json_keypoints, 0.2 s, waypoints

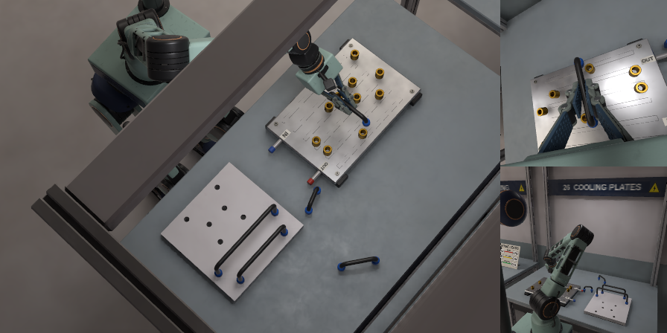R 531 210 109, 55 11 -83, -7 -98 -18, 9. Base. Camera 931 -532 1982, -25 23 -94, 78 62 -6
{"arm": {"points": [465.1, 197.2, 207.9, 532.4, 224.6, 111.3, 530.3, 196.2, 106.1]}, "base": [0.0, 0.0, 0.000]}

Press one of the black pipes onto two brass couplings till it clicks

{"arm": {"points": [472.2, 210.1, 194.1, 534.8, 216.8, 91.5, 533.3, 196.6, 91.3]}, "base": [0.3, 0.0, 0.000]}
